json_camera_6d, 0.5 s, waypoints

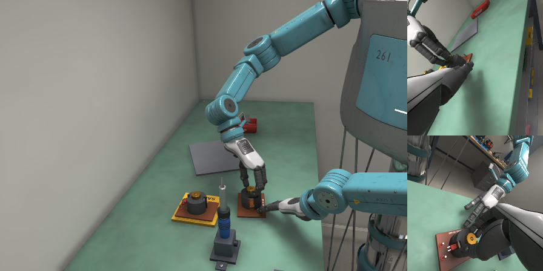R 129 138 886, 6 89 44, 54 34 -77, 27, tips 16 26 125, 22 67 125, 4 67 125. L 221 248 806, 7 90 42, 59 31 -75, 30, tips 56 -104 74, 27 -143 97, 5 -154 101. Base. Camera 587, -7 -90 -44
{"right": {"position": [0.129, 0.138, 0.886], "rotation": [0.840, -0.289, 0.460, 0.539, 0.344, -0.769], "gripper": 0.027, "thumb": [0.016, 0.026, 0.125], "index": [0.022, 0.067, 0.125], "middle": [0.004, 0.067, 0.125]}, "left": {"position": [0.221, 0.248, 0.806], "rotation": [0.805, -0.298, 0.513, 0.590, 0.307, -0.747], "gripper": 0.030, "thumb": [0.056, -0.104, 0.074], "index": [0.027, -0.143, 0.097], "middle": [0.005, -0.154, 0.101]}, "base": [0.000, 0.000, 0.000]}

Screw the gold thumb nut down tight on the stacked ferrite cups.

{"right": {"position": [0.130, 0.140, 0.884], "rotation": [-0.111, -0.428, 0.897, 0.992, -0.103, 0.073], "gripper": 0.026, "thumb": [0.016, 0.026, 0.125], "index": [0.021, 0.068, 0.125], "middle": [0.004, 0.068, 0.125]}, "left": {"position": [0.226, 0.258, 0.807], "rotation": [0.804, -0.310, 0.507, 0.582, 0.241, -0.776], "gripper": 0.015, "thumb": [0.056, -0.104, 0.075], "index": [0.027, -0.143, 0.097], "middle": [0.004, -0.135, 0.117]}, "base": [0.000, 0.000, 0.000]}
